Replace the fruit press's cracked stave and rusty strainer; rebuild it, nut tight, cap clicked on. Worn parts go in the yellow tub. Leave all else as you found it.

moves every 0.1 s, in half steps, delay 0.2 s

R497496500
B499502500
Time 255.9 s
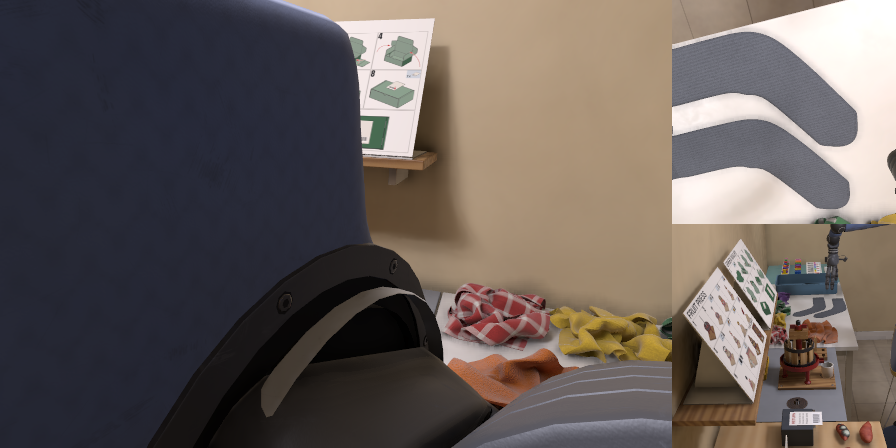C514 R642549333500600500419500559152t500408677i515590678m485590678e633457225

B496509500
B492518500
B488527500
R493494499 B484536500
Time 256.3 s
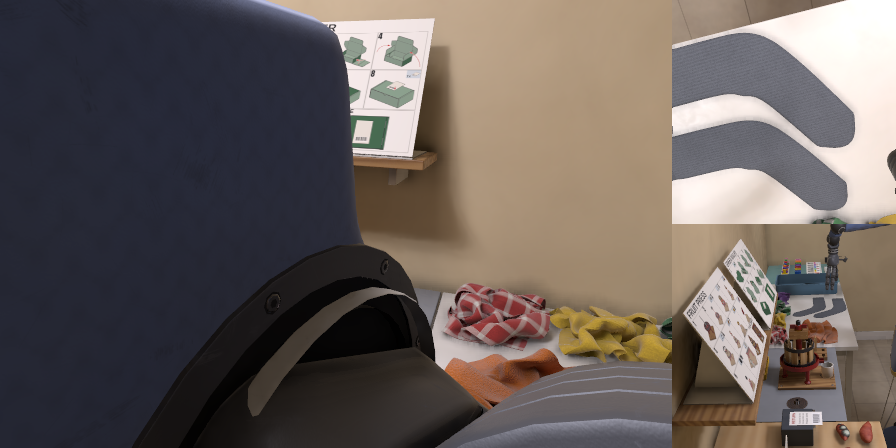C514 R638549334499600501419499559152t500408677i515590678m485590678e629457226

B480544500
B478550499
B475556499
B473561500
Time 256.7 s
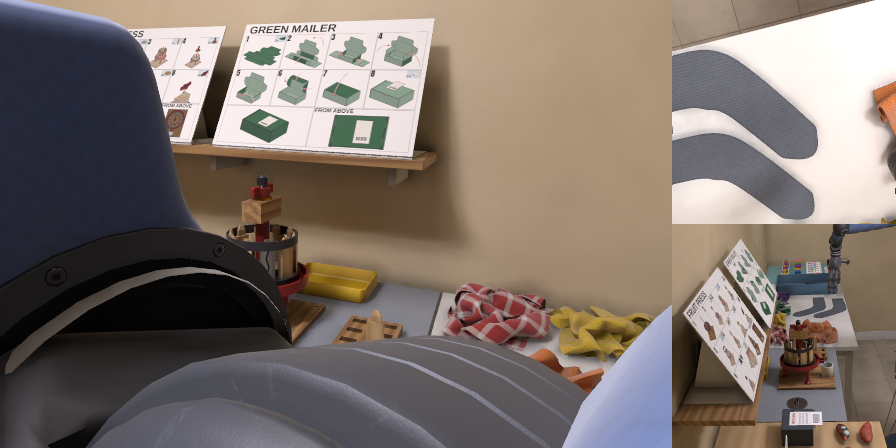C514 R619548338500600500419500559152t500408677i515590678m485590678e611457229

B472564500
B471565499
B471565499
R498498499 B471564500
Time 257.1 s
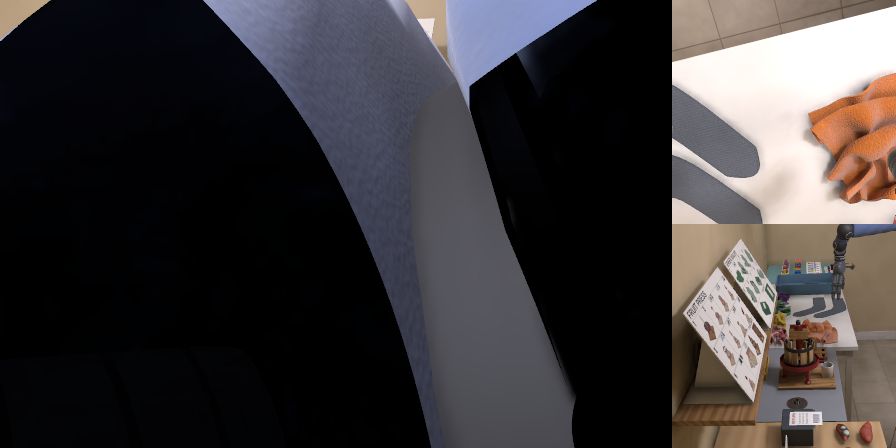C514 R591548344500600500419500559152t500408677i515590678m485590678e583457235

B472562500
B474558500
B477553500
B479547500
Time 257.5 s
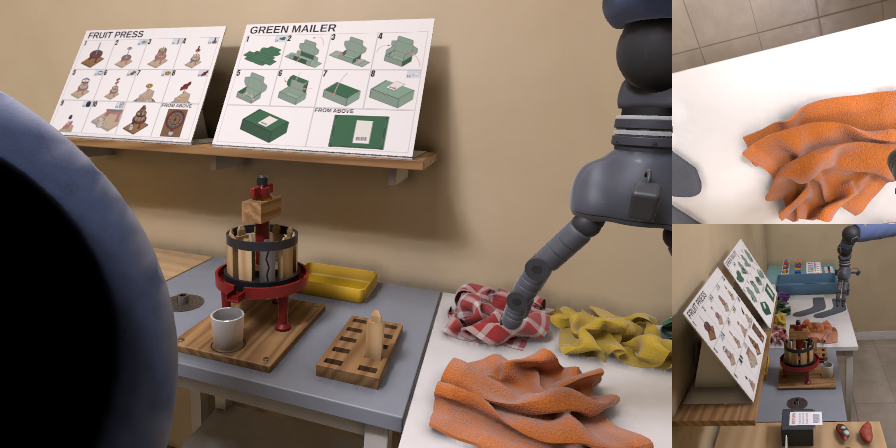C514 R563548349500600500419500559152t500408677i515590678m485590678e555457241

B482539499
B486531499
B491522500
B495512500
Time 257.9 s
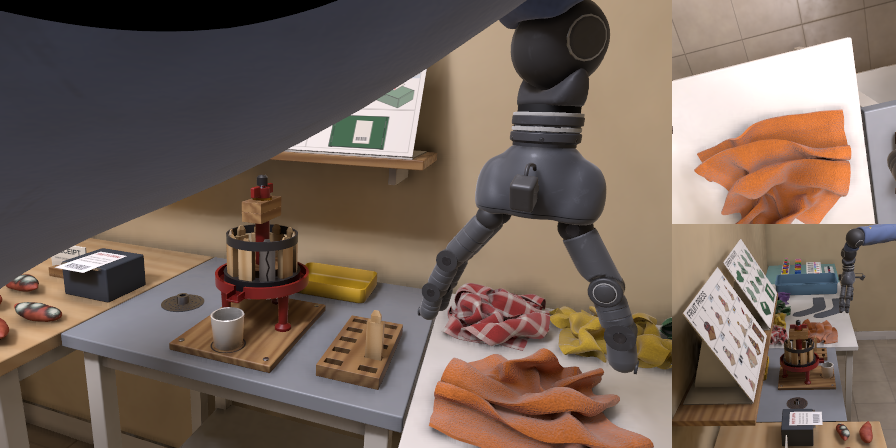C514 R545548353500600500419500559152t500408677i515590678m485590678e537457244

hold
hold
hold
hold
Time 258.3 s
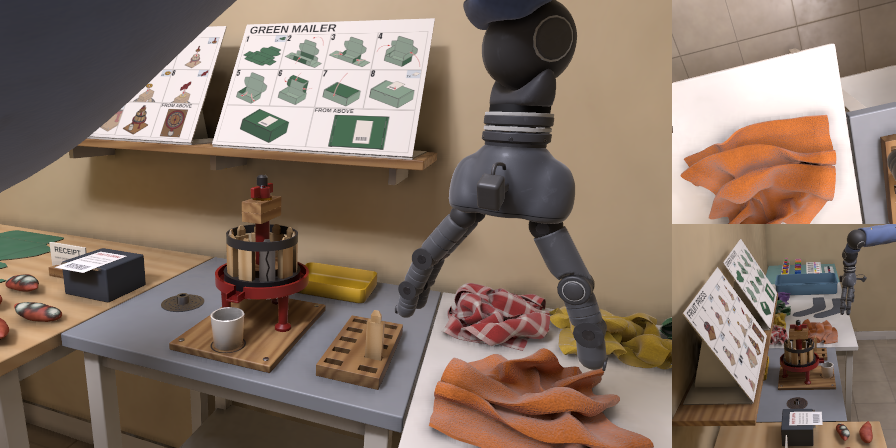C514 R543549353500600500419500559152t500408677i515590678m485590678e534457245

R480486515500498500500t500503500i500497500m500497500
R468480533500496500500t500512500i500489500m500489500
R452470552500496500500i500489500m500489500
R440462564500494500500t500510499i500490499m500490499e486454558
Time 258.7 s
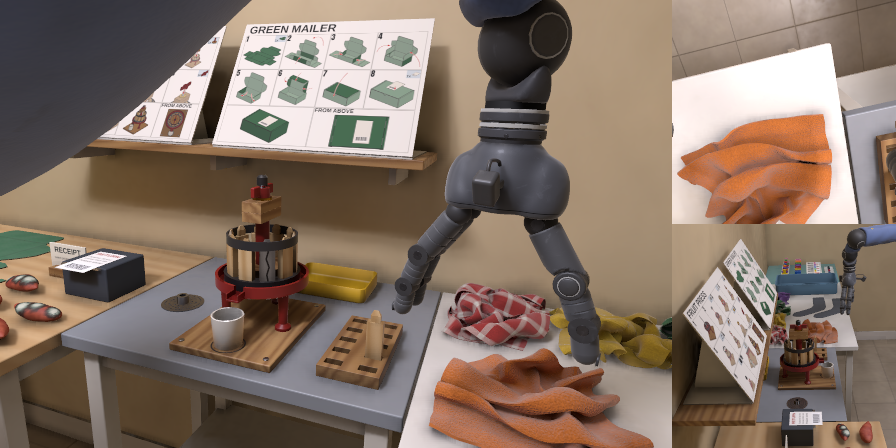C514 R540547357500600500418500558150t500413677i515585679m485585679e533455248

R430456572500492500500t500508499i500490499m500490499e479446566
R427452577500492500500t500507500i500489500m500489500e478448568
R428454578502492501500t500506500i500488500m500488500e480454569
R428454578502492501500t500506500i500488500m500488500e478458568
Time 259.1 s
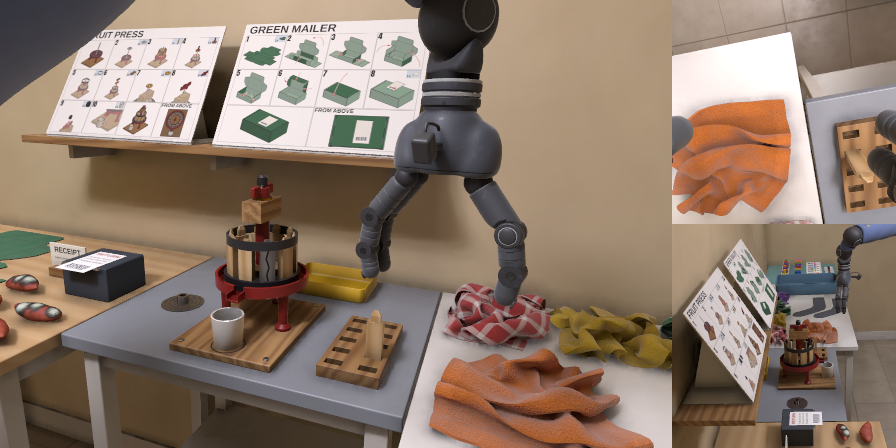C514 R526539371501600500416501554123t500426677i515571678m485571678e529443262

R428454578502492501500t500507500i500488500m500488500e475460568
R428454578502492501500t500508500i500488500m500488500e474462569
R428452578502492501500t500508500i500488500m500488500e471464570
R427454577502492501500t500509500i500488500m500488500e469466570
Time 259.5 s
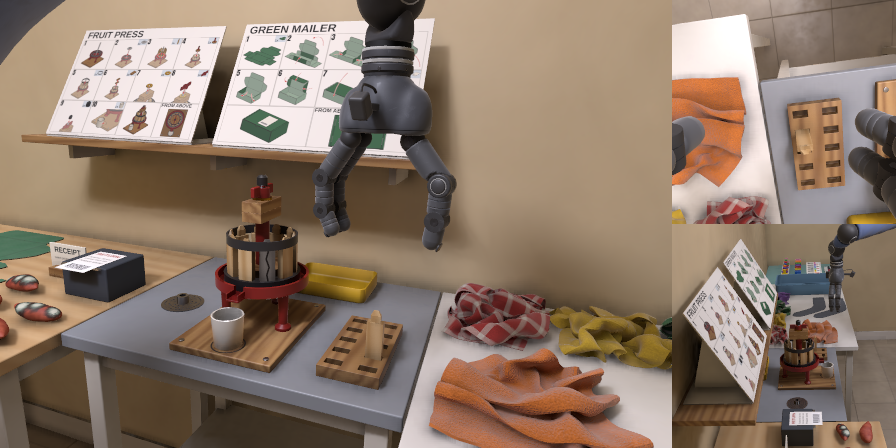C514 R512530387501600500413501549100t500434677i515556678m485556678e522432278

R427454577502492501500t500509500i500488500m500488500e467468571
R428454578502492501500t500510500i500488500m500488500e464470572
R428454578502492501500t500509500i500488500m500488500e462472572
R428454578502492501500t500511500i500488500m500488500e459472572
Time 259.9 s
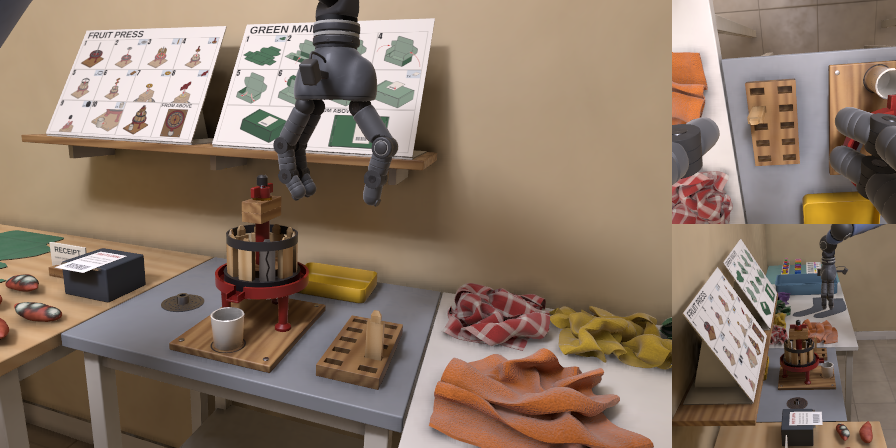C514 R497520403501600500410501544075t500445677i515542678m485542678e513424294

R427454577502492501500t500512500i500488500m500488500e456474573
R427456577502492501500t500512500i500495500m500495500e453476573
R427456577502492501500t500512500i500495500m500495500e449478572
R429454577502492501500t500512500i500498500m500498500e446480572
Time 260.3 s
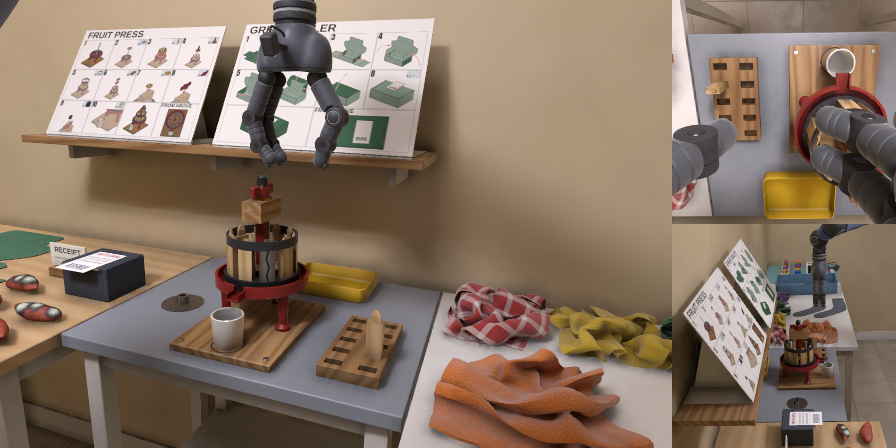C514 R482512420500600500408500538048t500459677i515529678m485529678e502418310

R433456572500494500500t500503499i500497499m500497499e444484568
R438460566500494500500t500510497i500490498m500490498e446486562
R450470552t500502500i500499500m500499500e458490548
R464478535503496500500t500509498i500495499m500495499
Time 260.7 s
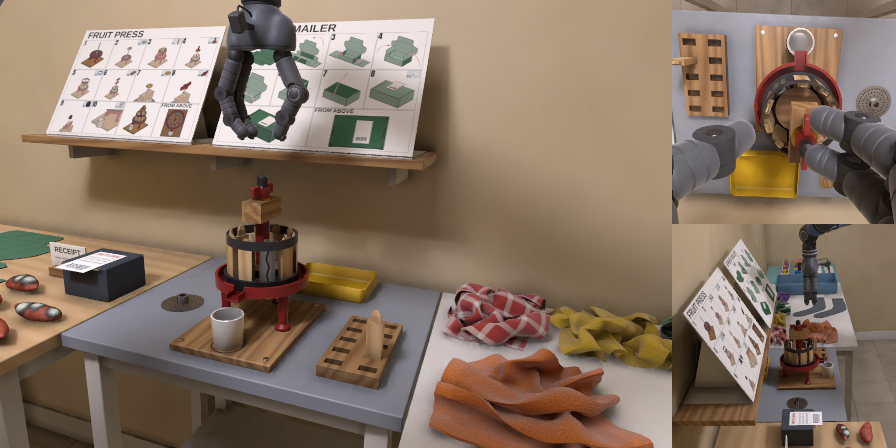C514 R468503435500600499406500534034t500469676i515525677m485525677e489413324

R480488518t500500501i500505501m500505501
Ri500504501m500504501
hold
Rt500499501
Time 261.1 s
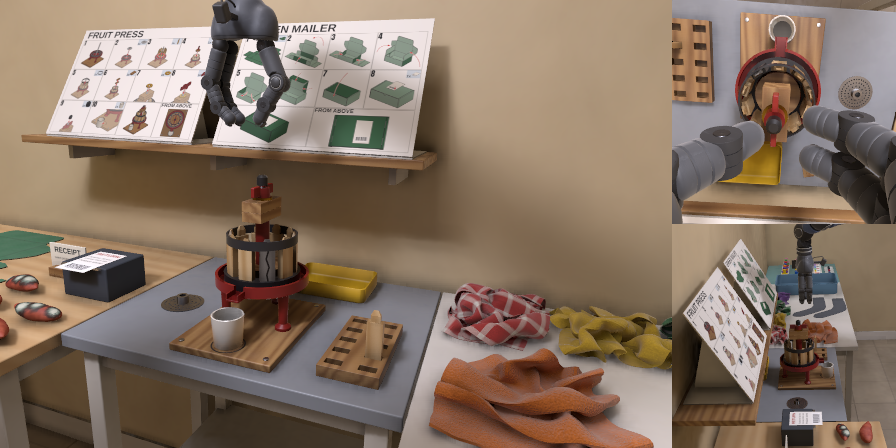C514 R463500440500600500405500532029t500473676i515525678m485525678e485412328

R496498499
hold
R494496498
R493496499
R493496499
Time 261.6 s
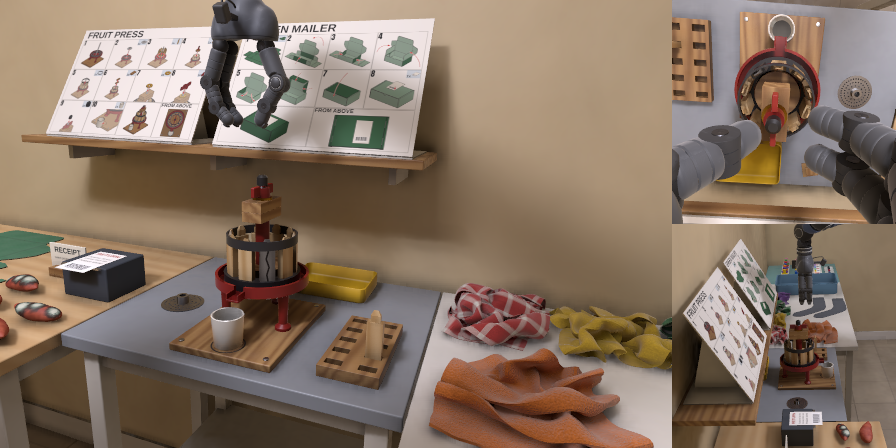C514 R463500440500600500405500532032t500472677i515526678m485526678e485412328

hold
hold
R497500500
R503512505499500502500
R510526510500500503500
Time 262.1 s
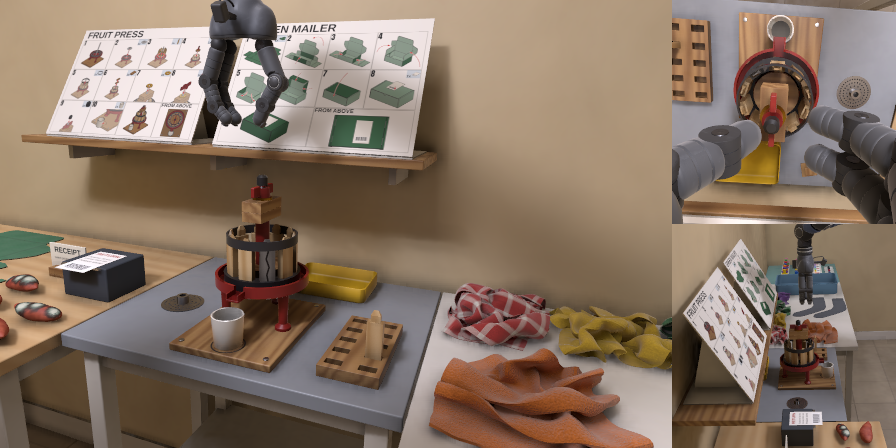C514 R463500440500600500405500532032t500472677i515526678m485526678e485412328

R519546518502500504500
R525556520502500507500
R526558522502500507500e551540516
R522552521503500505500e543536514
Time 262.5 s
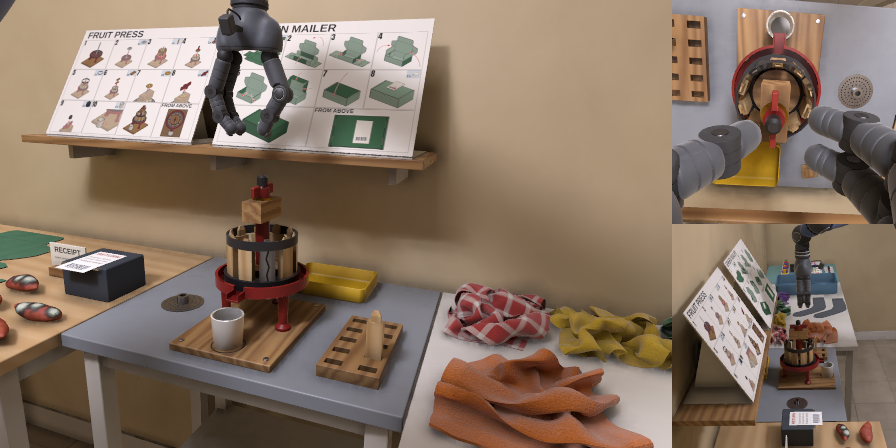C514 R466507442498600501405498532032t500472677i515526678m485526678e492417332

R511542512e534528509
R502530504503500503500e527522504
R497514500e517514501
hold
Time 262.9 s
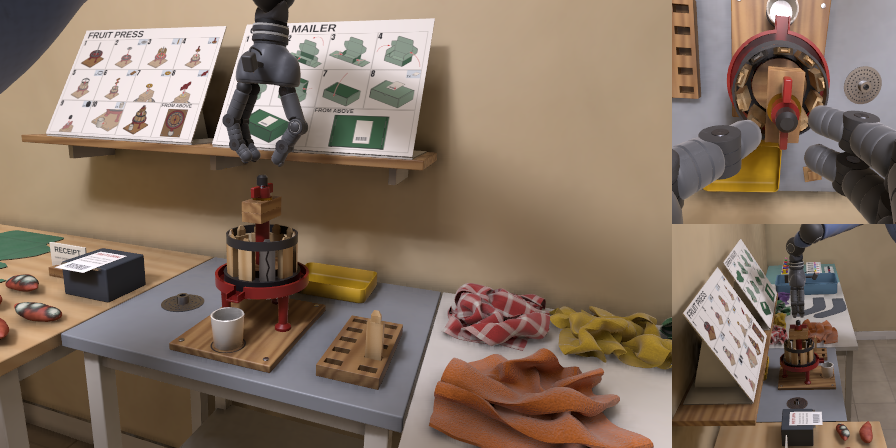C514 R470518446494600502405494532032t500472677i515526678m485526678e499423334

R497498500
hold
hold
hold
R496514499
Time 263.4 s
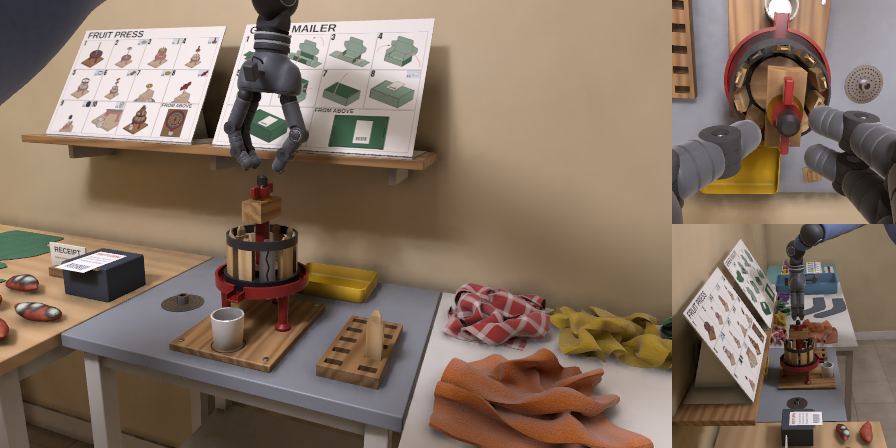C514 R470519446493600503406493532032t500472677i515526678m485526678e500424334

R496530499
R497536500
R498526499
R497512497
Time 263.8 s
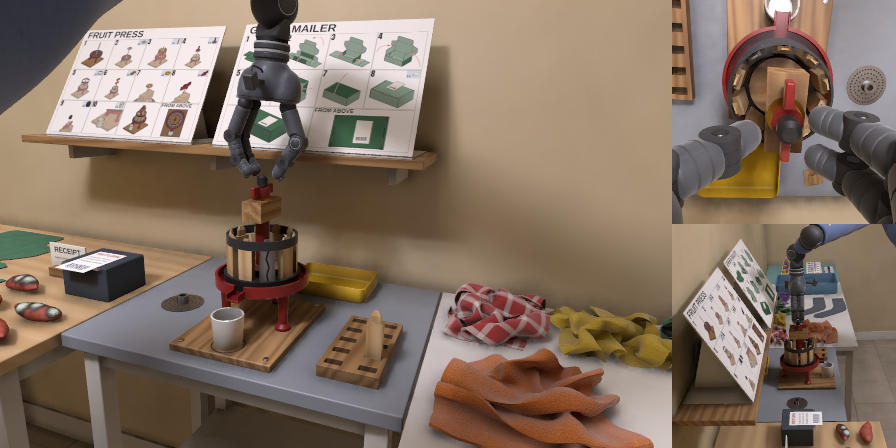C514 R470525446493600502406493532032t500472677i515526678m485526678e502426335

hold
hold
Rt500504500i500496500m500496500
Rt500505500i500495500m500495500
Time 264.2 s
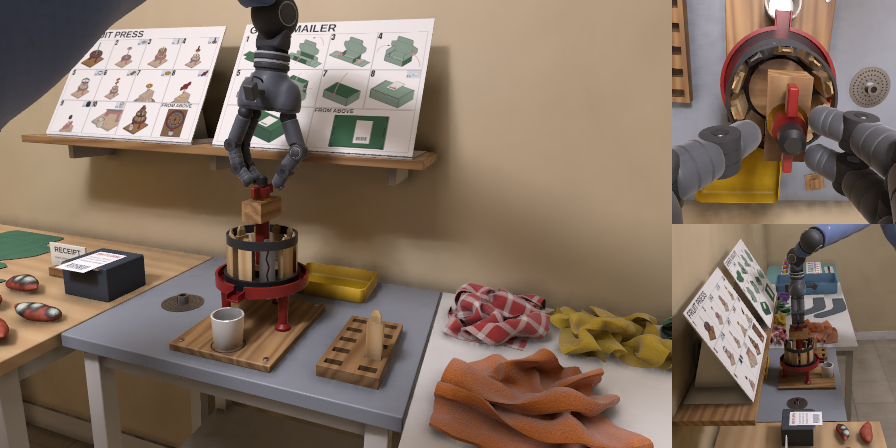C514 R470526446493600503406493532032t500472677i515526678m485526678e503427335

Rt500505500i500495500m500495500
Rt500505500i500495500m500495500
Rt500505500i500495500m500495500
Rt500505500i500495500m500495500
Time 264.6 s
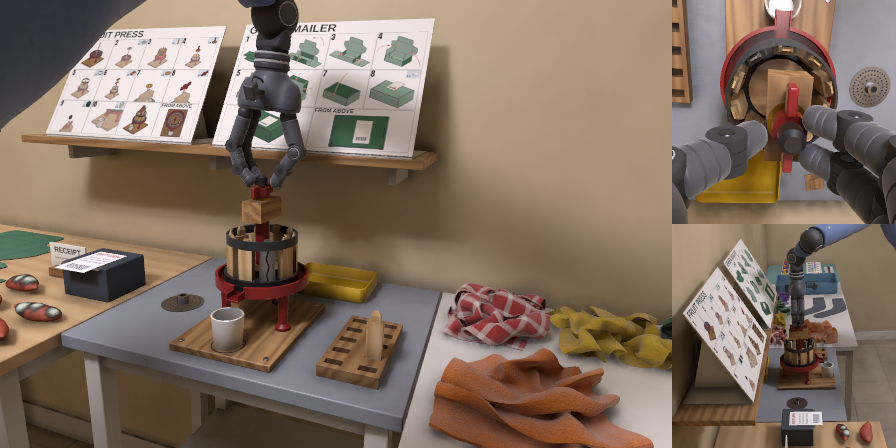C514 R470526446493600503406493532021t500478677i515521678m485521678e503427335

Rt500505500i500495500m500495500
R497498500t500505500i500495500m500500499
Rt500502499i500498499m500497499
Rt500507496i500494497m500492497
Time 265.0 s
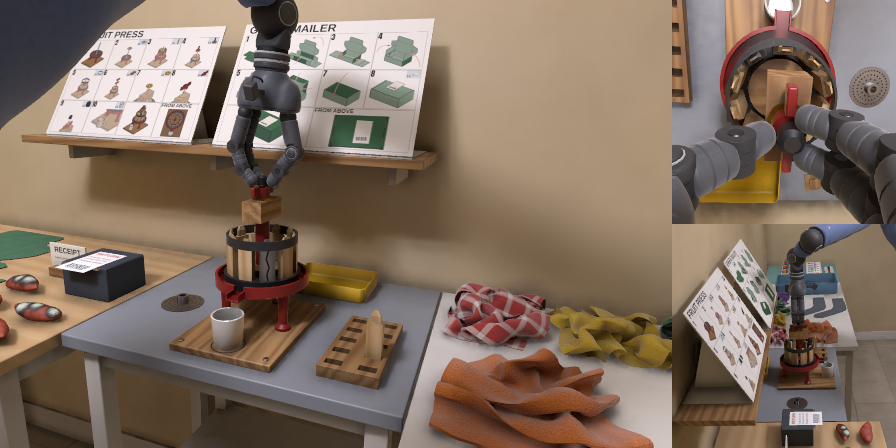C514 R470526446493600503406493532011t500484677i515516679m485518679e503427335

Rt500510495i500492496m500489496
Rt500510495i500491496
Rt500511495i500490496m500489496
Rt500512495i500490496m500488496
Rt500513494i500489496m500487495
R497494500i500489496
R497486500
R498476499t500514494i500488496m500487495
R498464499t500516493i500487495m500485495
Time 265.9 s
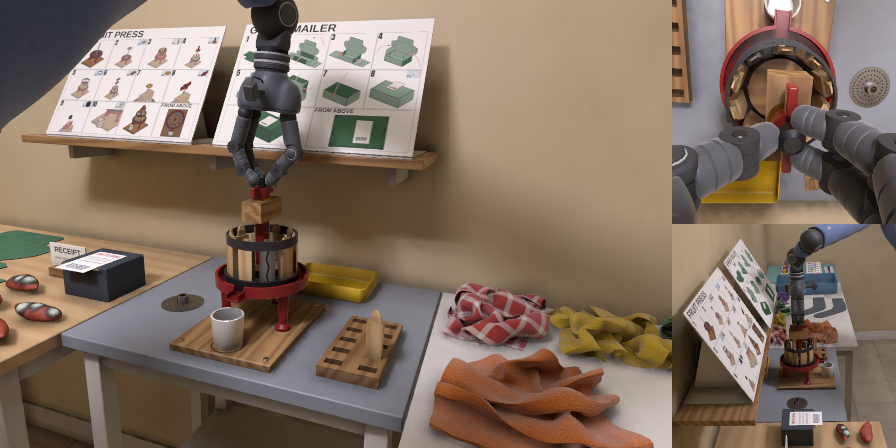C514 R470526446493600502406493532006t500486675i515514677m485516677e503427335

R496462499498498499500t500513494i500490496m500488495
R484472497498492499500t500513495m500488496e477482499
R468486495500486497500t500512495i500491497m500489496
R448506488501478496500
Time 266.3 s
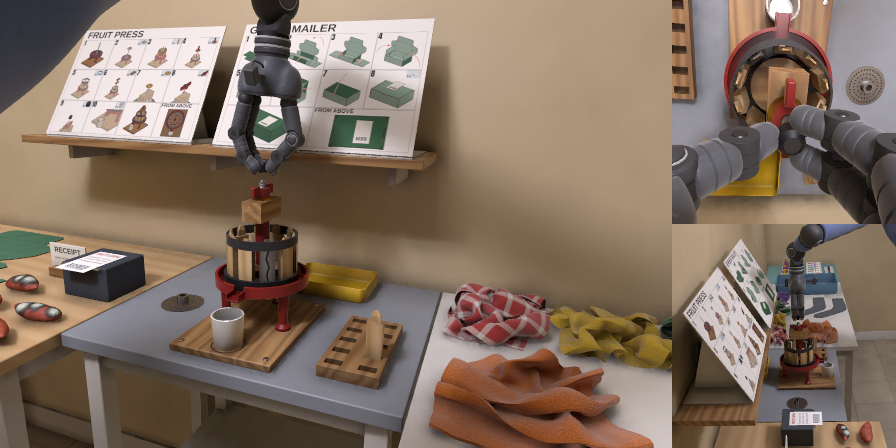C514 R469520446493600502405493530006t500486675i515513677m485515678e499424334

R432524485501470496500
R428546490501464496500t500511495i500492496
R431560495501462496500t500512495i500491496
R439570499501462496500t500513494e492512538
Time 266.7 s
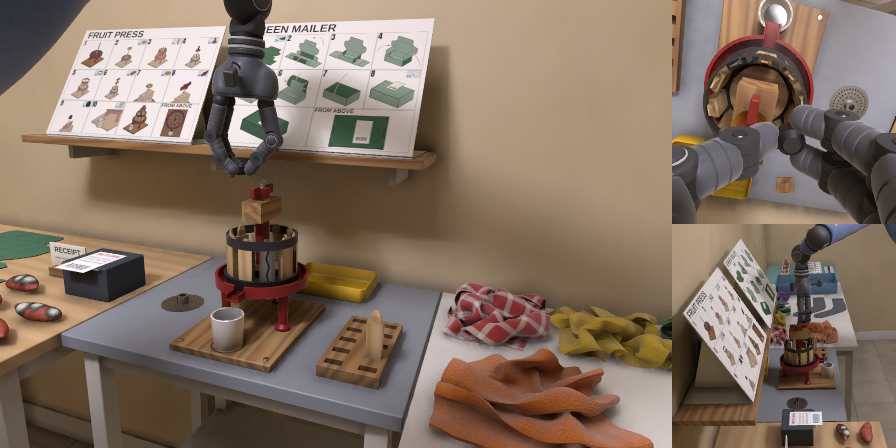C514 R457525443496600502401496510006t500486675i515513677m485516678e496422336

R445574501500462497500t500515494i500489496m500487495e491514539
R448576501500460497500t500517492i500488495m500485494e493518543
R448578501501460498500e496522546
R450578501501462498500i500487495e496524546
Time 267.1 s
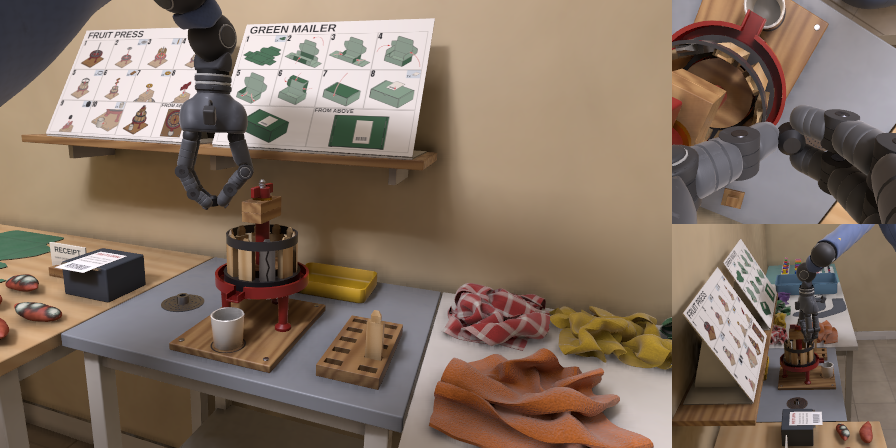C514 R446540444499600501402499482006t500486675i515513677m485516678e493425345

R454580499501462498500e495526547
R459584500500460500500e495530550
R464584499500460500500
R468588497500462500500
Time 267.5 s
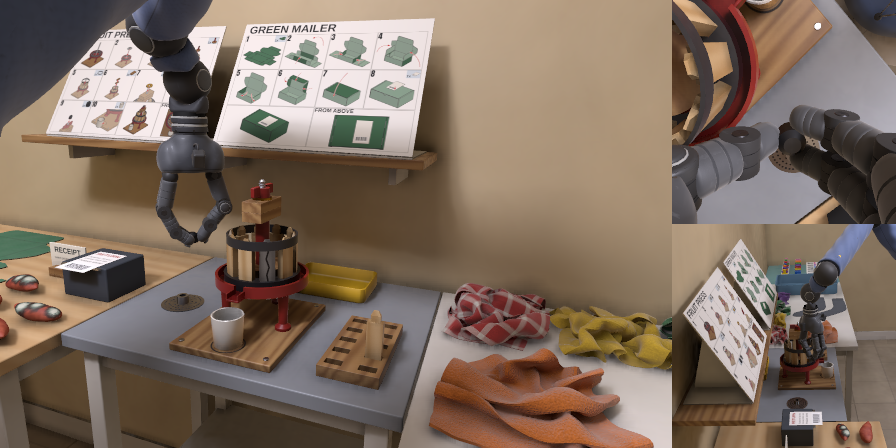C514 R437558444500600500411501455006t500486675i515513677m485515678e491429355

R475590495500462500500
R483590496500462500500e500540547
R488584495502466501500e500538541
R491572498502478501500e504536537
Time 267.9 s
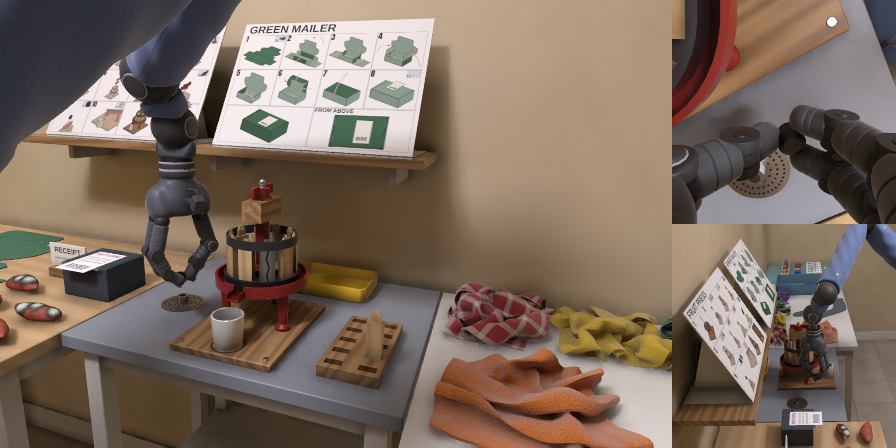C514 R432577443501600500427500432006t500486675i515513677m485515678e490437366

R496558499502490501500t500516493i500488495e509534530
R498542499
R498528499t500510496i500492497m500490496
R497512497500500500500t500503499i500497499m500497499
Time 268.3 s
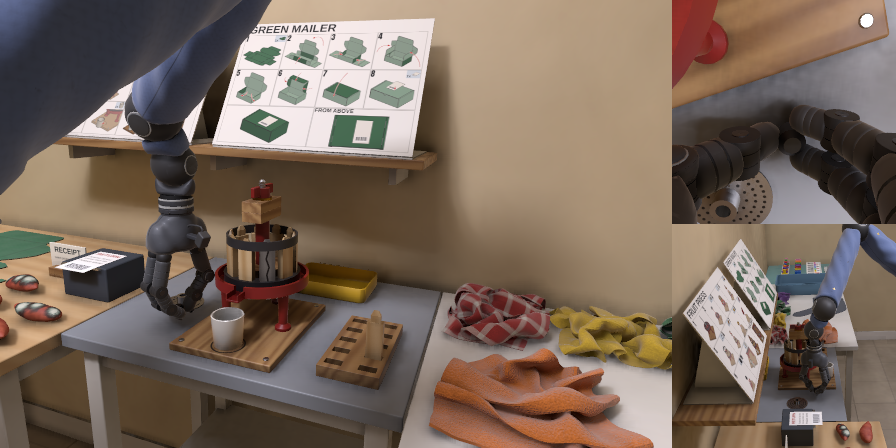C514 R431591443500600500435500424006t500486675i515513677m485515678e490443372

Rt500499500i500501500m500501500
Rt500498500i500502500m500502500
Rt500498500i500503500m500503500
Rt500497500i500504500m500504500
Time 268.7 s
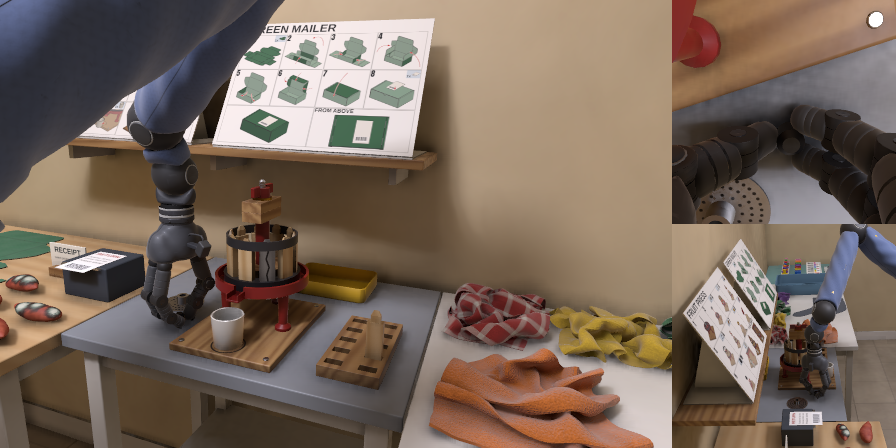C514 R431592443500600500435500424010t500484676i515515678m485517678e491444373

Rt500490500i500512500m500510500
Ri500512500m500509500
Rt500493500i500507500m500505500
Rt500497501
